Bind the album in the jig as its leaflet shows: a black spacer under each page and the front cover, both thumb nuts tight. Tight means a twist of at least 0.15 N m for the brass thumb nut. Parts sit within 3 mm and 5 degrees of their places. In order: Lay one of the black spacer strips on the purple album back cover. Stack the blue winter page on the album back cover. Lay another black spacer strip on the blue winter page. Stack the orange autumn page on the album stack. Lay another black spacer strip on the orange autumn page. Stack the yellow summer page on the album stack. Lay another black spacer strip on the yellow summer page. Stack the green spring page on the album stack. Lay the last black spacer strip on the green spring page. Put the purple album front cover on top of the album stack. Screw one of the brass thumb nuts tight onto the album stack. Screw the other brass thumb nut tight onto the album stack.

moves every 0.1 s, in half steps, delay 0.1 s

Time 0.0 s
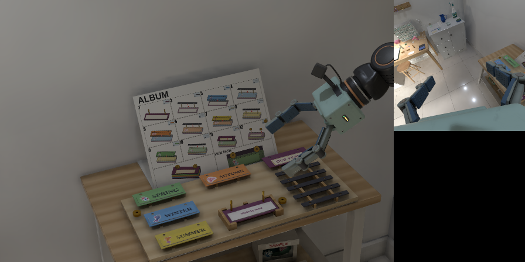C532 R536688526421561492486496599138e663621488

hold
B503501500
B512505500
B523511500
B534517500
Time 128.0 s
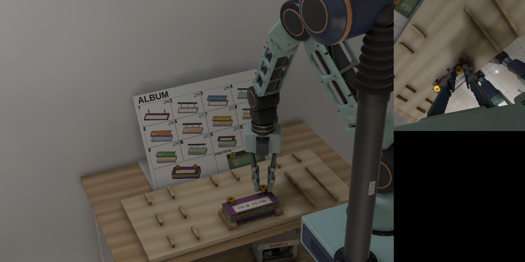C532 R537780622500600500599500487022e557637578

R500508500
R500508500
R500508500
R500506500
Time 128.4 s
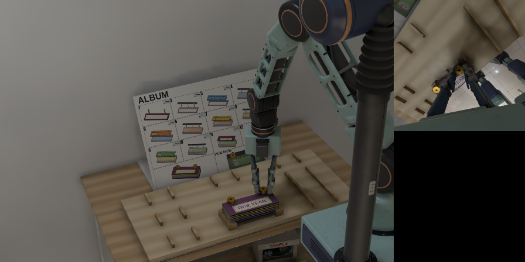C532 R537782622500600500599500487022e556638580

hold
R500504500
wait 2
R500502500500526500500
R500502500500554500500
R500502500500582500500e474506481
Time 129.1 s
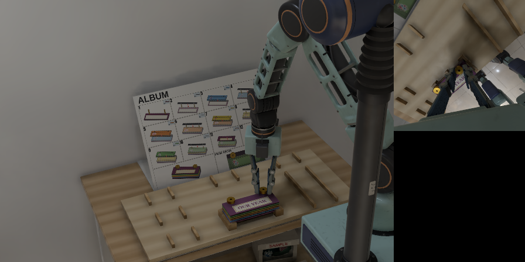C532 R537782622500600500597500474022e555638579

R500502500501602498500
R500502500501612498500
R500502500501610498500
R500502500501612498500e461514473
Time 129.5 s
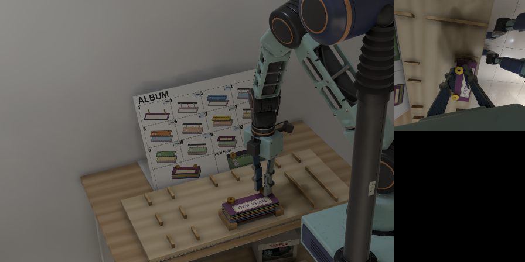C532 R536782622500600500544500410021e549640574

R499502502501612498500
R499502502500610500500e462520474
R500502500500612500500
R500502500501612498500
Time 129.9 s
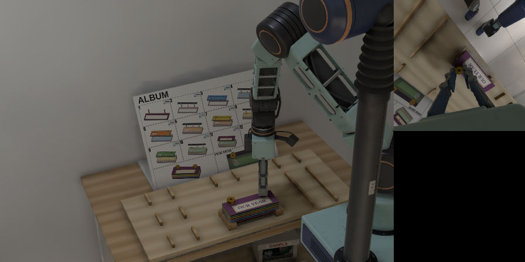C532 R536782622499600500471500404021e541643568

R500502500499608497500e462524474
R500502500498610499500
R500500500501610498500e463528472
R500500500501608498500
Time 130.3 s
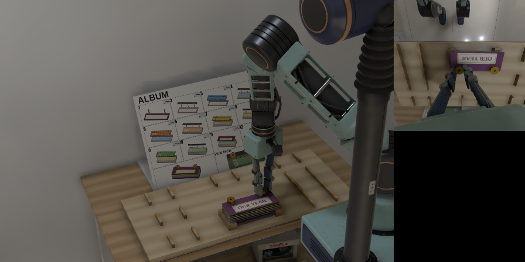C532 R537782622500600500410500456021e533648563

R500502500501612498500e467532474
R500502500500610500500
R500500500500610500500e468532475
R500500500501610498500
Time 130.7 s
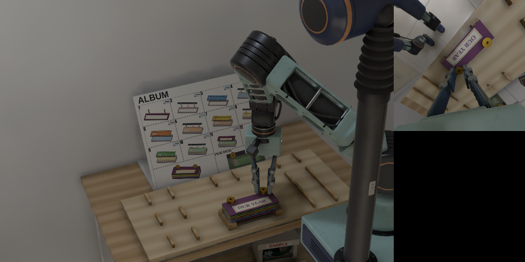C532 R537782622500600500412500547021e527655557

R500500500501610498500
R501500498500610500500e475532479
R501502498500612500500
R500500500501612498500
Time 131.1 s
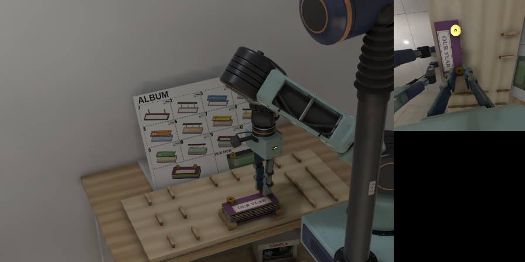C532 R537782622499600500467500594021e521662553

R500500500501608498500e478532482
R500500500501612498500
R501500498501608498500e484530485
R500500500500590500500
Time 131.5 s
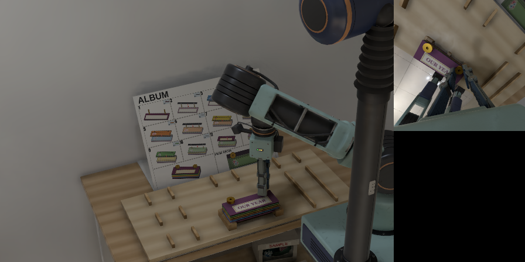C532 R537782622500600500547500588021e517668549

R500500500500568500500
R500500500500536500500
R500500500500512500500
hold
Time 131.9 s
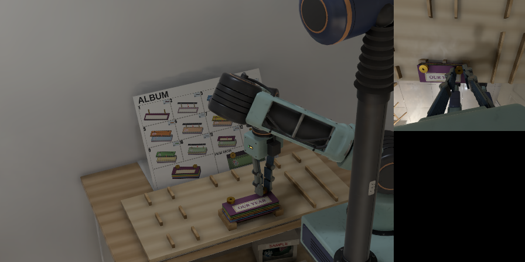C532 R537782622500600500579500562021e516670549

hold
R500500500500500500514
hold
hold
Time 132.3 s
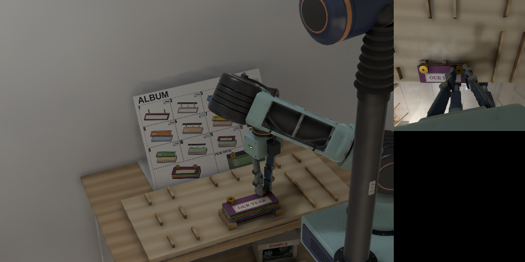C532 R537782622500600500579500561026e516670549

hold
R501500498500496500500e497506498
R501500498500474500500
R500498500500448500500
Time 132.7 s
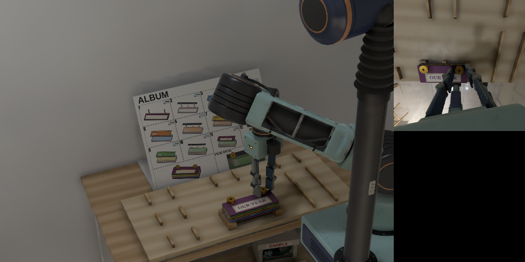C532 R537782622500600500576500565036e516670549

R499498502500420500500e512480510
R499500502500400500500
R502500501500392500500e516474515
R502498501499392502500
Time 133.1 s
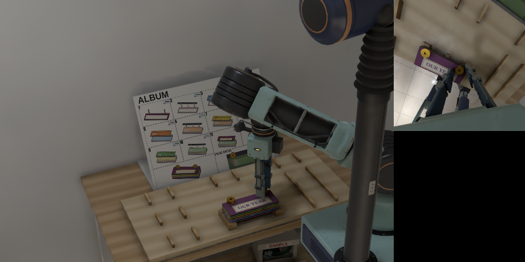C532 R537782622500600500523500597036e519664551

R500500500500388500500e520472517
R499500502500388500500
R500500500500388500500e522472518
R499498502500390500500
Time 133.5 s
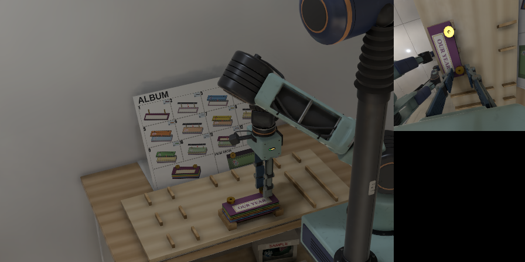C532 R537782622500600500442500582036e524658555

R500500500500390500500
R498500499499390502500e527472522
R500500500497390501500
R500500500500392500500
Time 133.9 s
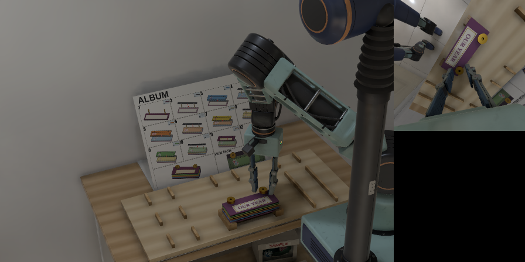C532 R537782622500600500401500512036e530651560

R500500500500390500500e531474522
R498498499500390500500
R498500499500388500500
R500500500499388502500e532478525
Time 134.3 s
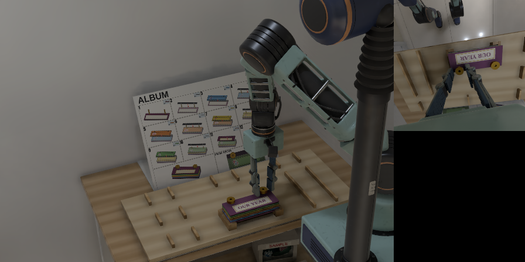C532 R536782622500600500424500434036e537645565

R501500498499390502500
R499500497500392500500
R498498499500390500500
R500500500500390500500e530486524
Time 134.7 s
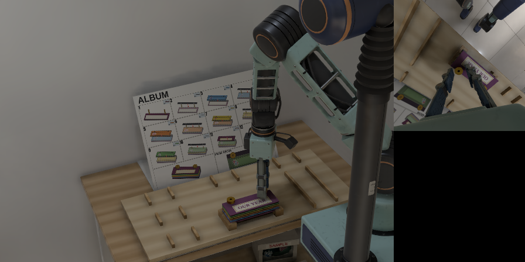C532 R537782622500600500499500400036e545641571

R501500498500392500500
R501500498500392500500
R501500498499390502500e532490525
R501500498497396501500
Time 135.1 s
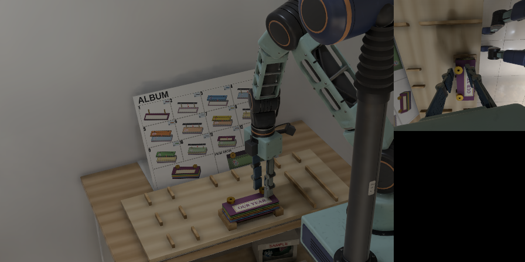C532 R537782622500600501574500432036e552639576

R501500498500412500500
R502500501500432500500
R500500500500464500500
R497498501500488500500
